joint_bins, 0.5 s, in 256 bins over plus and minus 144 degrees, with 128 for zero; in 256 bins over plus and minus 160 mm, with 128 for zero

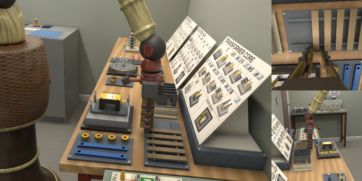R joints 48 49 11 86 1 32 -24, 480 -491 30, 3 -2 -100, -42 -91 0, 24. Torso joints 303. Base. Camera 113 -1156 498, 39 83 -41, 92 -39 9

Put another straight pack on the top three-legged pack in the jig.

128 128 127 128 128 128 128 0 128 128 128 128
